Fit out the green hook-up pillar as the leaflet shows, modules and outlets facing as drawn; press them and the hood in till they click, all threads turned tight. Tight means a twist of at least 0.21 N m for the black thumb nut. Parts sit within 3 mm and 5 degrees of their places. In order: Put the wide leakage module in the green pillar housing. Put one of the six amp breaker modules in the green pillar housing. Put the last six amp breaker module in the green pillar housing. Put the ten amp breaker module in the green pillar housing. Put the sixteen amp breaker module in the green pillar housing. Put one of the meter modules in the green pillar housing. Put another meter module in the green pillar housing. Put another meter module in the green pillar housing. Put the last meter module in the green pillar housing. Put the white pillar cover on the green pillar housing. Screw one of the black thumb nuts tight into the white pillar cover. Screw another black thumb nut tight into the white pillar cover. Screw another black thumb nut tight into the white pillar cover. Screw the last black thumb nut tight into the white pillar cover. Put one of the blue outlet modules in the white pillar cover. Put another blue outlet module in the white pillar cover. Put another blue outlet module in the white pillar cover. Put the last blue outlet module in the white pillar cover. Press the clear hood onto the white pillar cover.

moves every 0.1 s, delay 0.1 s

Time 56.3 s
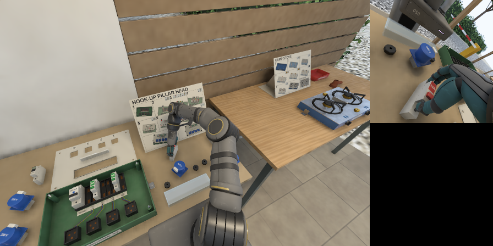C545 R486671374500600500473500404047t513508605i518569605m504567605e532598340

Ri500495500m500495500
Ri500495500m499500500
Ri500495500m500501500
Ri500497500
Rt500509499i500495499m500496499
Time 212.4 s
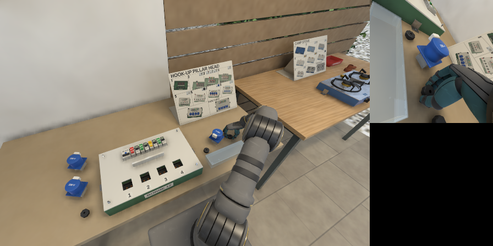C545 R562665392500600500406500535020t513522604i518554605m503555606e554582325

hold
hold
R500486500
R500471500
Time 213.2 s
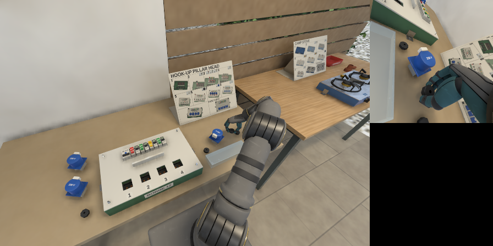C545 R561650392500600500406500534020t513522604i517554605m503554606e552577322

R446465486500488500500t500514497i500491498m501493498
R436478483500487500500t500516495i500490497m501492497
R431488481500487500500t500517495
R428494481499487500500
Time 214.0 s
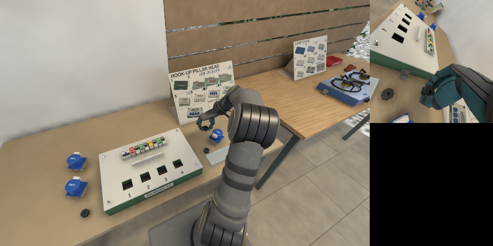C545 R522638381501600500400501508019t513522604i518554605m504554606e537562312

R428500481500487501500t500512497i499494498m500494498
R428500480500487501500
R428500481500487501500
R428500480500487500500
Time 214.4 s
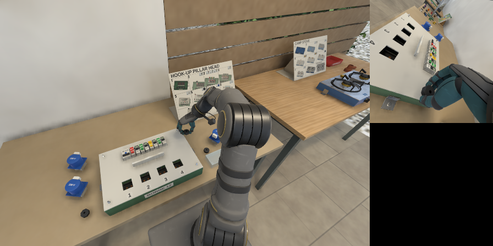C545 R500638375501600501400501493020t513522604i518554605m503554606e530559309

R428500481500486500500
R428499481500486500500
R428499481500487500500
R428499481500487501500
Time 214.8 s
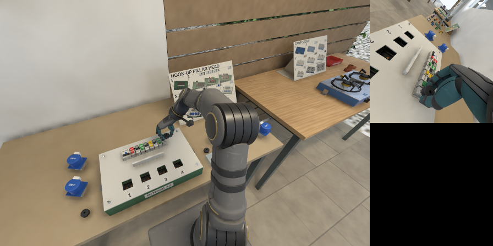C545 R477638369501600501403501478020t513522604i518554605m503554606e525559309

R428499481500487501500
R428500481500487501500
R428500481500487500500t500514496i500492498
R428500481500487500500t500515496m501493497
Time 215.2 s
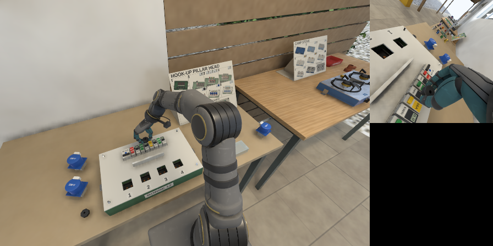C545 R454638362501600500407501464020t513522604i518554605m503554606e518562313

R428499480501487501500t500517495i500490497m501492497
R429500480501487501500
R429500480500487501500i499491497m500492497
R430500481500487501500
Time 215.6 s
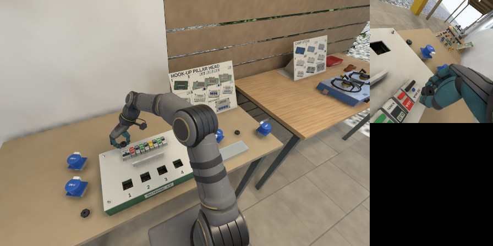C545 R431638356501600501413501451020t513522604i518554605m504554606e507568318

R439500484500489501500
R452500487501491501500
R471500492
R485499496
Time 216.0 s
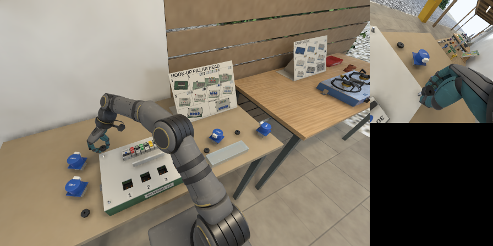C545 R412638351500600501420501441020t513522604i518554605m503554606e494579321

R495499499
Rt500512497i500494498m500494497
hold
hold
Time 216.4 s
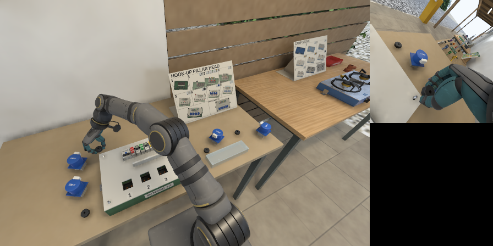C545 R410638350500600501420501439020t513522604i518554605m503554606e491581321

Rm501494498
hold
R503499501
hold
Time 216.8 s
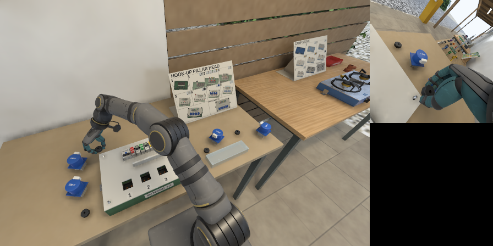C545 R410638350500600501420501440020t513522604i518554605m503554606e491581321

hold
hold
R501499500
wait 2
R500500500
R500503499499500499500
R500509499
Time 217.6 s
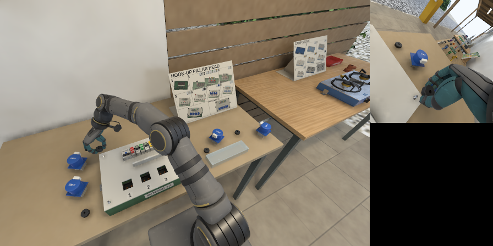C545 R410638350500600501420501440020t513522604i518554605m504554606e491581321

R500516500
R500517500
R501515500
R501510500
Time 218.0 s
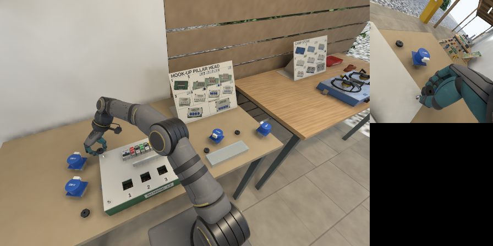C545 R410642350501600501420501440020t513522604i518554605m504554606e491583322

hold
hold
hold
hold
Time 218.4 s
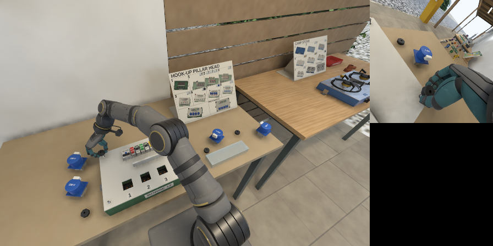C545 R410645350501600501420501440020t513522604i518554605m504554606e491583322

R500500501
R500502501501500501500
R501504501
R501505500
R501506500
